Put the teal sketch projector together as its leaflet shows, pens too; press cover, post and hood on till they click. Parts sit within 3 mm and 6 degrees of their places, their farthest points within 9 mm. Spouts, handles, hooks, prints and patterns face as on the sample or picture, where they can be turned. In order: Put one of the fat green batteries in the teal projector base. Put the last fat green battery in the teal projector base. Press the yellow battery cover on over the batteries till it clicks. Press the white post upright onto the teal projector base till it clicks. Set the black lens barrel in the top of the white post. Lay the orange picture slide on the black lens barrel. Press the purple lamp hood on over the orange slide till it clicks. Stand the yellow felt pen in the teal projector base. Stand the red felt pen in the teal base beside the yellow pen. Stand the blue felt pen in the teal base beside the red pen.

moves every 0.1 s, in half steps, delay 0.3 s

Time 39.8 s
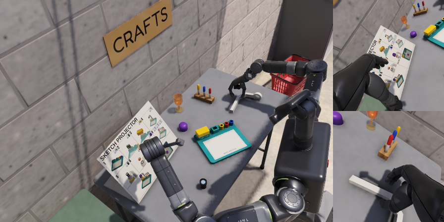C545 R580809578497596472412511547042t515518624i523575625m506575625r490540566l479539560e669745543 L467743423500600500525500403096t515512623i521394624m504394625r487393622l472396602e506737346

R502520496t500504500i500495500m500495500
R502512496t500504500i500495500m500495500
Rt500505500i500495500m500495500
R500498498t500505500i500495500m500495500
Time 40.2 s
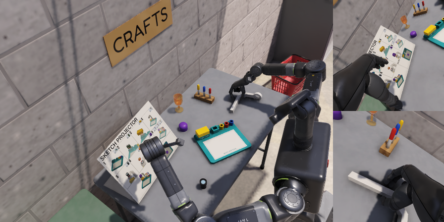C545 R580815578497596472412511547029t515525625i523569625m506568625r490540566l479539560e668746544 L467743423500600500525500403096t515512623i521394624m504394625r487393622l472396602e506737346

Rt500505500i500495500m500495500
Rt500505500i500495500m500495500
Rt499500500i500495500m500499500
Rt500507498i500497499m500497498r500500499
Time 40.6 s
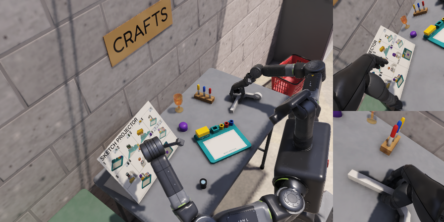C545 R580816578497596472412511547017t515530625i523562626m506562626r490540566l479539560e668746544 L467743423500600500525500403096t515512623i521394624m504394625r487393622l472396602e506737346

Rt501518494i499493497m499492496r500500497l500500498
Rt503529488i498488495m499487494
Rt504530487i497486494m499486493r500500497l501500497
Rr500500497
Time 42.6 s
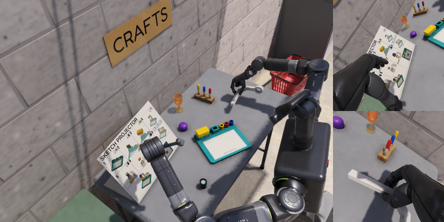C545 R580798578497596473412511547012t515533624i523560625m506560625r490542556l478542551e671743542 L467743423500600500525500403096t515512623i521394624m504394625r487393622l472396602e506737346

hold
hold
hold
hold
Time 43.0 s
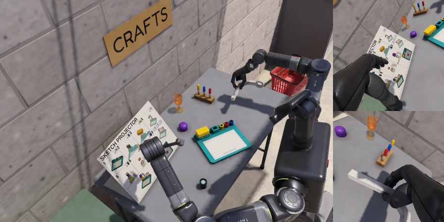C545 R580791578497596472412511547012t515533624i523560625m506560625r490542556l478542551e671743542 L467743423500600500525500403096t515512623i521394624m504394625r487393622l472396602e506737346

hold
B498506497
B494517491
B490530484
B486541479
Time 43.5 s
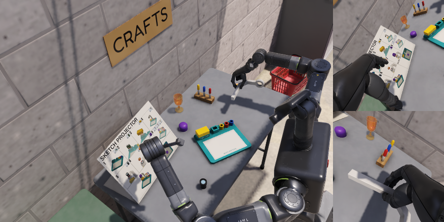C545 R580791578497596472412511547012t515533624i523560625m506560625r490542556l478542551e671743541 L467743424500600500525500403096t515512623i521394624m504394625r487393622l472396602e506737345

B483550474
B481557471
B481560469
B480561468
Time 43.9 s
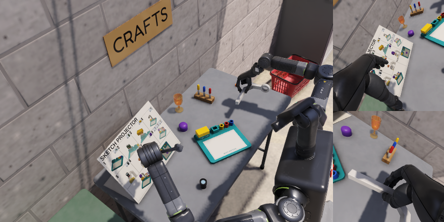C545 R588790562496596473415511552012t515533624i523560625m506560625r490542556l478542551e677743521 L466743415500600500519500402096t515512623i521394624m504394625r487393622l472396602e500737334

B481560468
B482556471
B484549474
B486540479
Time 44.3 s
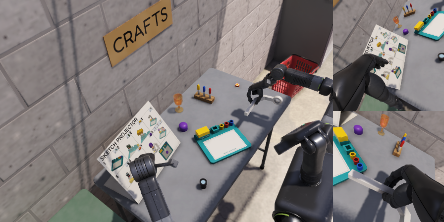C545 R598791537493596473421511560012t515533624i523560625m506560625r490542556l478542551e682743488 L462743402500600500510500401096t515512623i521394624m504394625r487393622l472396602e489737320

B490530484
B494518491
hold
hold
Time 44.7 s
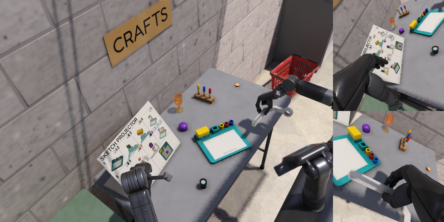C545 R604790519491596474425511565012t515533624i523560625m506560625r490542556l478542551e684743465 L459743393500600501503501400096t515512623i521394624m504394625r487393622l472396602e480737310

hold
hold
hold
hold
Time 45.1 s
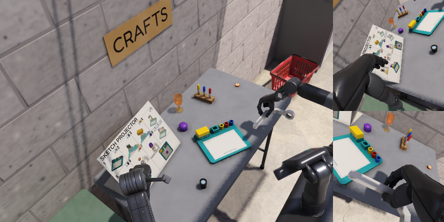C545 R604791519491596474425511565012t515533624i523560625m506560625r490542556l478542551e684743463 L459743394500600500503500400096t515512623i521394624m504394625r487393622l472396602e479737309

hold
hold
R485488487505502492500 L508514505500506500500
R466474474513502483500 L515534515500512500500
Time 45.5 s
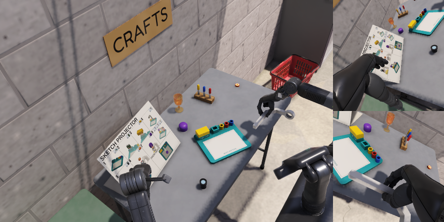C545 R604790518491596474425511565012t515533624i523560625m506560625r490542556l478542551e684743463 L459743393500600500503500400096t515512623i521394624m504394625r487393622l472396602e479737309

R441460458522504473500 L524560527500522500500
R425450451530506464500 L530580536500528500500
R413444449535510458500 L539594546500534500500
R409440454537510456500 L541598548500536500500
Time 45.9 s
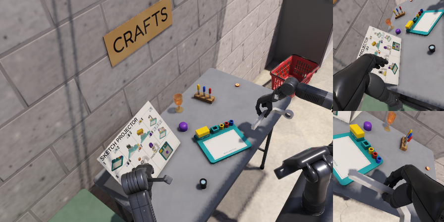C545 R599787514501598481427513567012t515533624i523560625m506560625r490542556l478542551e682745465 L462749396500600500495500400096t515512623i521394624m504394625r487393622l472396602e479741310

R417442461536510460500e334558570 L535584542502532500500e497538524
R428448468530508464500e351518549 L526566530502524500500
R438456474526506466500e382472531 L523548521502518500500
R441460478524506470500e407434520 L521536515500514500500
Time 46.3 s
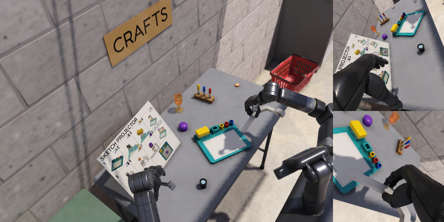C545 R583777507527596504436515575012t515533624i523560625m506560625r490542556l478542551e656760480 L469768406500600500473500404096t515512623i521394624m504394625r487393622l472396602e478750315

R445464485522506473500e427408511 L513524511500510500500
R449466491520506475500e436404502 L506518508500506500500
R448466495522504473500e429400492 L506516506500506500500
R432458502528506466500e398390478 Le500500506
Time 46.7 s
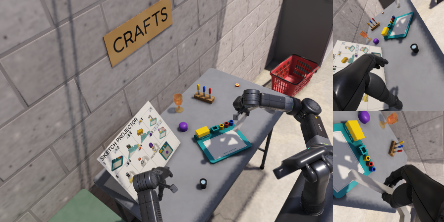C545 R571769504547587518443515581012t515533624i523560625m506560625r490542556l478542551e636749484 L472775409500600500463500407096t515512623i521394624m504394625r487393622l472396602e478753318

R417450511535508458500e367390460
R407450526539510453500e354402443
R408460538539510453500e349428429 L500498498
R417488543535508458500e355472431
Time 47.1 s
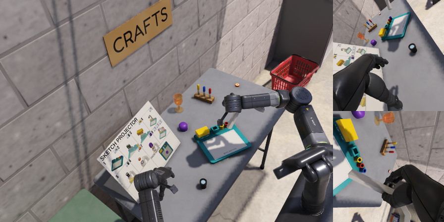C545 R559760505566569529450512586012t515533624i523560625m506560625r490542556l478542551e617728480 L473778410500600500460500408096t515512623i521394624m504394625r487393622l472396602e478754318

R426518541532506462500e370520442
R444560532524504470500e395558460
R461588520517502479500e425580479
R481602511509500487500
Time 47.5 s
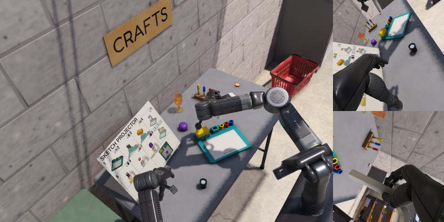C545 R543755513585538537458503591012t515533624i523560625m506560625r490542556l478542551e589721467 L473778410500600500460500408096t515512623i521394624m504394625r487393622l472396602e478754318

R492596506
R500572502502500498500
R502548500
R502526498
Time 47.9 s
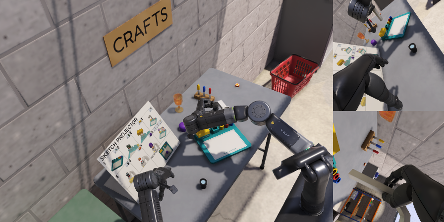C545 R537773516588526539460500592012t515533624i523560625m506560625r490542556l478542551e578734465 L473778410500600500460500408096t515512623i521394624m504394625r487393622l472396602e478754318

R502510498
hold
hold
hold
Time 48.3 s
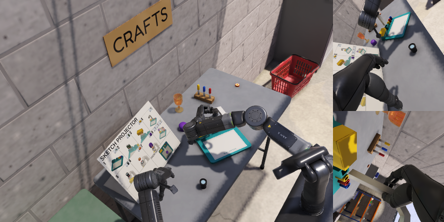C545 R537780516589525539460500592012t515533624i523560625m506560625r490542556l478542551e577739465 L473778410500600500460500408096t515512623i521394624m504394625r487393622l472396602e478754318

R502498500
Ri498484493m500486494r500501500l501498502
hold
Ri497484494
Rl502498502
hold
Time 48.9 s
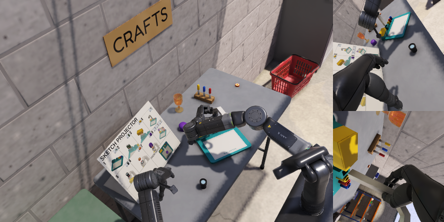C545 R537780516589525539460500592012t515533624i524559625m507560625r490543556l479540552e577739465 L473778410500600500460500408096t515512623i521394624m504394625r487393622l472396602e478754318

hold
hold
hold
hold
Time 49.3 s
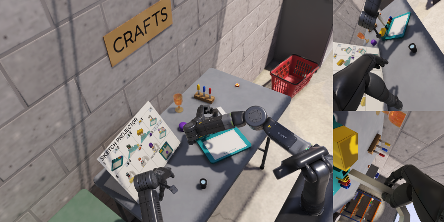C545 R537780516589525539460500592012t516533624i523560625m508560625r490543557l480538554e577739465 L473778410500600500460500408096t515512623i521394624m504394625r487393622l472396602e478754318

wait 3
R504498500
R506498502
hold
R504498500
hold
hold
R500502498496500498500
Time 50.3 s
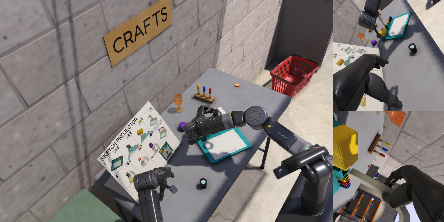C545 R537780517589526539460500592012t516533624i523560625m508560625r490543557l480538554e577739465 L473778410500600500460500408096t515512623i521394624m504394625r487393622l472396602e478754318

R500504498494500496500
R500508500
R502510500
R502514498
R502514498
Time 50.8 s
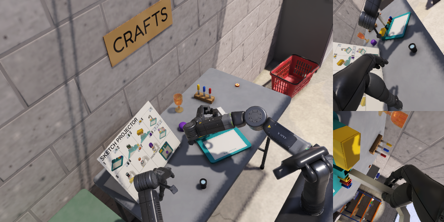C545 R537781517589525538460503592012t516533624i523560625m508560625r490543557l480538554e577740465 L473778410500600500460500408096t515512623i521394624m504394625r487393622l472396602e478754318

R502516500
R504520500
R504522500
R502522498
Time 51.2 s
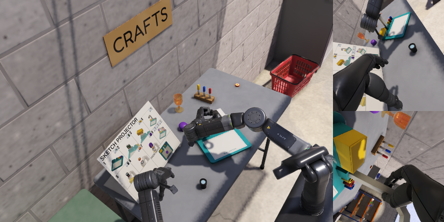C545 R537784517589525538460503592012t516533624i523560625m508560625r490543557l480538554e576742465 L473778410500600500460500408096t515512623i521394624m504394625r487393622l472396602e478754318

R502514498
hold
hold
R504498500
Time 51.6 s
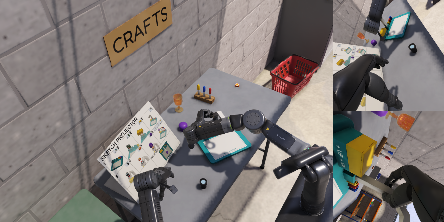C545 R537789516589525538460503592012t516533624i523560625m508559625r490543557l480538554e576745464 L473778410500600500460500408096t515512623i521394624m504394625r487393622l472396602e478754318

hold
R502498500
hold
hold
R504498500500498500500
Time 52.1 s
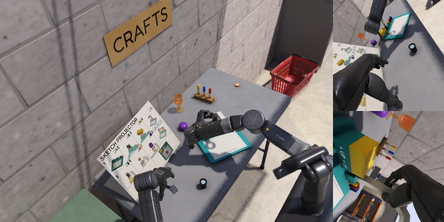C545 R537789517589525538460503592012t516533624i523560625m508559625r490543557l480538554e576745465 L473778410500600500460500408096t515512623i521394624m504394625r487393622l472396602e478754318

R504502500
R504508500
R502514500
R502516498
R502522500
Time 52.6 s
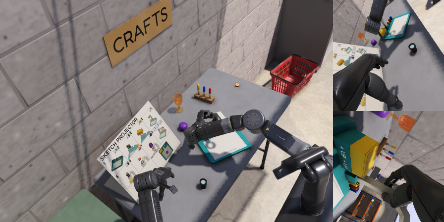C545 R537790517589525539459503591012t516533624i523560625m508560625r490543557l480538554e576745465 L473778410500600500460500408096t515512623i521394624m504394625r487393622l472396602e478754318

R502528500e492514495
R502534500e492514495
R504536500
R504536500
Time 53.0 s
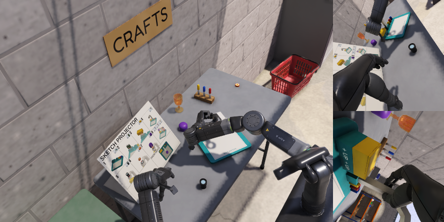C545 R537790517589525539459501591012t513533624i522560625m507559625r490543557l480538554e575747464 L473778410500600500460500408096t515512623i521394624m504394625r487393622l472396602e478754318

hold
hold
hold
R504518500
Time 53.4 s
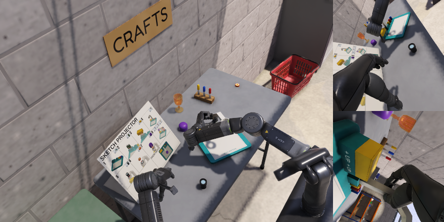C545 R537792517589524539460500592012t510532624i521559625m507559625r490543557l480538554e574748463 L473778410500600500460500408096t515512623i521394624m504394625r487393622l472396602e478754319

R504506500
R504496500
R504490500
R504490498
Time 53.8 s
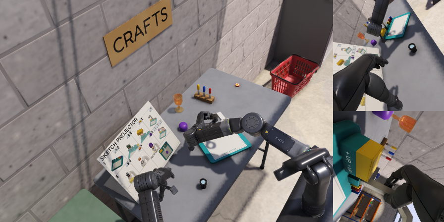C545 R537791517589524539459501591012t511532624i521559625m507559625r490543557l480538554e574747464 L473778410500600500460500408096t515512623i521394624m504394625r487393622l472396602e478754319

R504490498
hold
hold
hold
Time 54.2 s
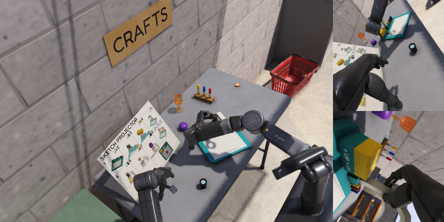C545 R537791517589525539459503591012t513532624i522559625m508559625r490543557l480538554e575745465 L473778411500600500460500408096t515512623i521394624m504394625r487393622l472396602e478754318

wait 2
R502498500
R502500500
hold
R504500498
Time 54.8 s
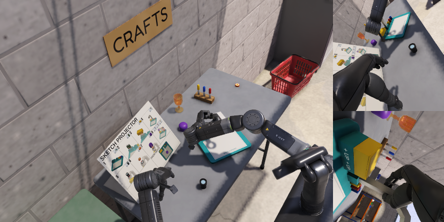C545 R537790517589525539459503591012t514532624i522559625m508559625r490543557l480538554e576745465 L473778410500600500460500408096t515512623i521394624m504394625r487393622l472396602e478754318

hold
hold
hold
Rt502515495i499492497m499493497l499500500
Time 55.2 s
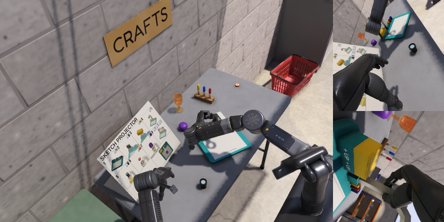C545 R537791517589525539459503591012t514532624i522559625m508559625r490543557l480538554e576745465 L473778410500600500460500408096t515512623i521394624m504394625r487393622l472396602e478754318

Rt500499500i500499500m500499500l500500501
Ri500501500m500501500l501500500
Rt500499500i500502500m500502500l501500500
Rt500499500i500502500
Rt500498500i500502500m500502500
Rt501494500i500506500m500507500r500498503l500500502
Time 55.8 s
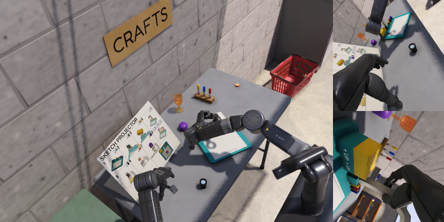C545 R537790517589525539459503591017t514529624i522562626m508561626r490543556l479538554e576745465 L473778410500600500460500408096t515512623i521394624m504394625r487393622l472396602e478754318

Rt501495500i501506500m499507500r500499503
Rt501498500r500498506l500501504
Rm499502500r500499505
Rr500500504l500501503
Rm499500500r500500502
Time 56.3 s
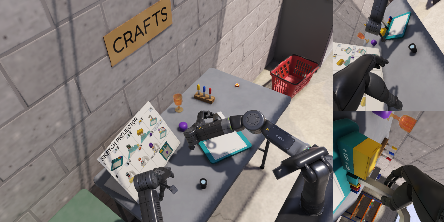C545 R537790517589525539459503591029t514525624i523568626m507568626r490542560l479538556e576745465 L473778410500600500460500408096t515512623i521394624m504394625r487393622l472396602e478754318

Rr500500502
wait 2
R483492491t500495500i500505500m500505500r500499501
R463486482t500489500i500511500m500511500
R450484467498498502500t500484500i500516500m500515500
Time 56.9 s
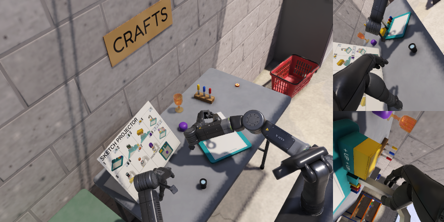C545 R537790517589525539459503591028t515525624i523568626m506569626r490541565l479539559e576745465 L473778410500600500460500408096t515512623i521394624m504394625r487393622l472396602e478754318

R451484455494496506500t501487500i500513500m500512500
R460486430485492519500e489474487
R470490408476488532500t500497500e517454509
R483492391468484540500
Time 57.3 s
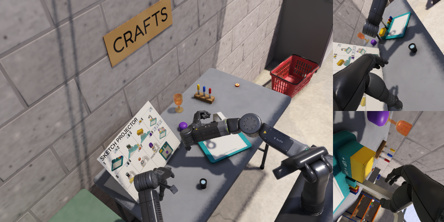C545 R529789513588526539459503591054t515513624i523581626m506581626r490540566l479539559e569746459 L473778410500600500460500408096t515512623i521394624m504394625r487393622l472396602e478754318

R489494382465482544500e548452533
R491496380463482548500e548450529
R491496382461482548500
R493496382461482548500
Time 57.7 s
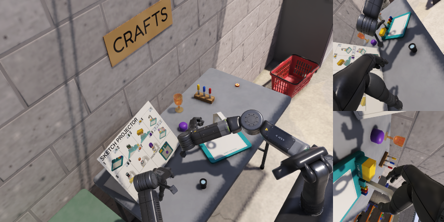C545 R523788494576550540449508586063t515508624i523586626m506585626r490540566l479539559e575737463 L473778410500600500460500408096t515512623i521394624m504394625r487393622l472396602e478754318

R493498384461482547500
R493500384461480547500
R493502384461480547500e538516528
R493510386461482547500
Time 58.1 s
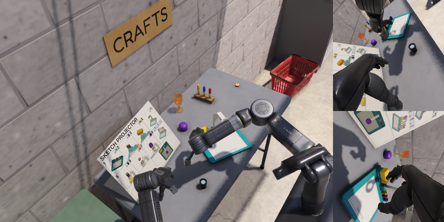C545 R520789471550580533435510575063t515508624i523586626m506586626r490540566l479539559e584732469 L473778410500600500460500408096t515512623i521394624m504394625r487393622l472396602e478754318

R493520390463484544500
R494540406468486538500
R495552424476488530500
R497554454485492517500
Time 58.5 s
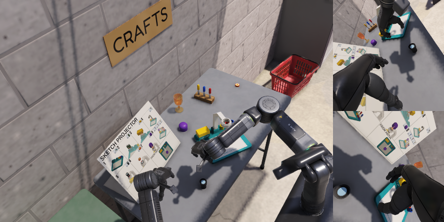C545 R516791447518597514423505564063t515508624i523586626m506586626r490540566l479539559e590737474 L473778410500600500460500408096t515512623i521394624m504394625r487393622l472396602e478754318

R501544480
R502526496498500502500
hold
hold
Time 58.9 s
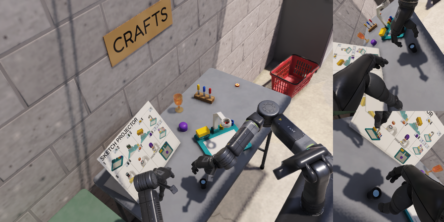C545 R514801434501600501418500558063t515508624i523586626m506586626r490540566l479539559e591746475 L473778410500600500460500408096t515512623i521394624m504394625r487393622l472396602e478754318

hold
R502510498t500506500i500496500m500495500
R502522496
R502528496498500500500m500495500
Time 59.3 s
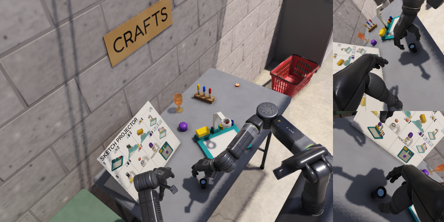C545 R514803434500600500418500558063t515508624i523586626m506586626r490540566l479539559e591747475 L473778410500600500460500408096t515512623i521394624m504394625r487393622l472396602e478754318

R502524498t500504500i500496500m500494500
R502514500t500504500i500496500m500494500
Rt500504500i500495500m500494500
Rt500504500i500495500m500494500
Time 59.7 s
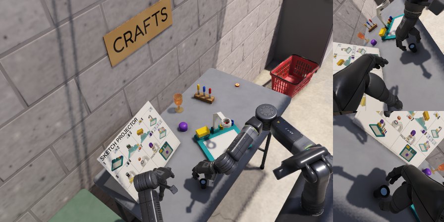C545 R514808433500600500418500558052t515514624i523582626m506579626r490540566l479539559e591750475 L473778410500600500460500408096t515512623i521394624m504394625r487393622l472396602e478754318

Rt500504500i500494500m500494500
Rt500504500i500494500m500494500
Rt500504500i500494500m500494500
Rt500504500i500494500m500494500
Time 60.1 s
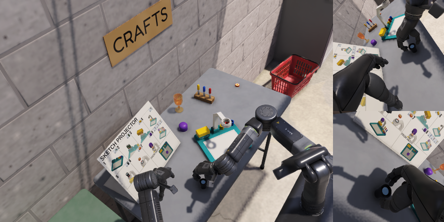C545 R514809433500600500418500558040t515519624i523575626m506571626r490540566l479539559e591751475 L473778410500600500460500408096t515512623i521394624m504394625r487393622l472396602e478754318

Rt500501500i500494500m500497500
Rt500499500i500494500m500499499
hold
Rt500508499i500498499m500495499
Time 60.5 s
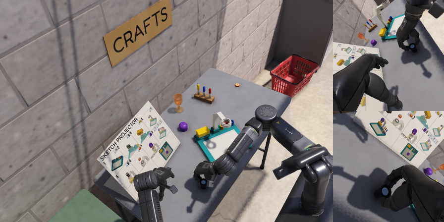C545 R514809433500600500418500558031t515521625i523568626m506566626r490540566l479539559e591751475 L473778410500600500460500408096t515512623i521394624m504394625r487393622l472396602e478754318

Rt501515497i500496498m500493498r500500497l500501498
Rt501512498i500498499m500495499l501500497
R502488500t501512498i499496499m500494498r500500497l501501497
R502468500r500500497l501501498
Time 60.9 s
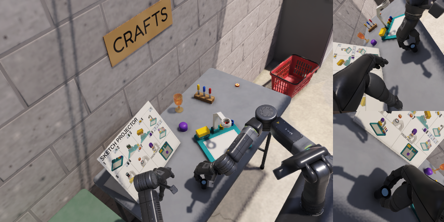C545 R514809433500600500418500558030t515521625i524566625m506565626r490540565l479539559e591751475 L473778410500600500460500408096t515512623i521394624m504394625r487393622l472396602e478754318

R509442511500498502500t501512498i499495499m500493497r500500497l500500498
R518422529r500500497l500500498
R531410548500496500500r500500497l500500498
R540406564t500513497m499493497l500501498e574454526
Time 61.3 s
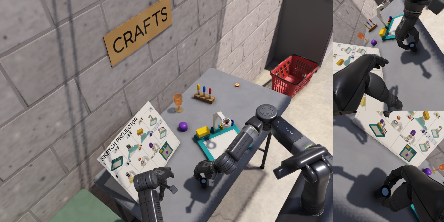C545 R515803434500600500418500558029t515522624i524566626m507565626r490540561l479540555e592748476 L473778410500600500460500408096t515512623i521394624m504394625r487393622l472396602e478754318

R547408573500494500500r500501498l500501498e584456523
R547408577500494500500i499495498l500501498
R549410579500494500500i499494498m500492497r500501498
R549410579500496500500t501513497r499501499l500501499
